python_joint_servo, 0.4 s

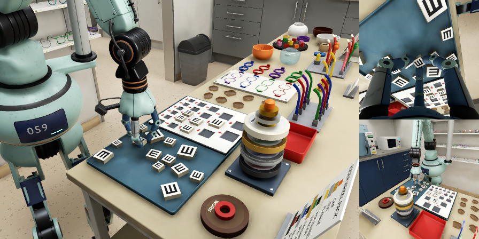R joints -28 28 122 -9 23 -105, 341 198 50, 0 0 -100, -78 62 0, 22, tips 0 -21 146, 15 8 145, -16 10 146. Torso joints 275. Base. Camera 905 -59 485, -70 48 -52, 57 82 -2
arm.servo_j([-0.495, 0.492, 2.125, -0.161, 0.409, -1.833])
arm.gripper.move(0.022)
arm.move_thumb(0.000, -0.021, 0.146)
arm.move_index(0.015, 0.008, 0.145)
arm.move_middle(-0.016, 0.010, 0.146)
torso.move(0.275)
base.move(0.000, 0.000, 0.000)

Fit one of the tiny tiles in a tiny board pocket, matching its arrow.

arm.servo_j([-0.686, 0.501, 2.097, -0.200, 0.451, -1.140])
arm.gripper.move(0.007)
arm.move_thumb(0.000, -0.015, 0.144)
arm.move_index(0.010, 0.006, 0.143)
arm.move_middle(-0.010, 0.004, 0.142)
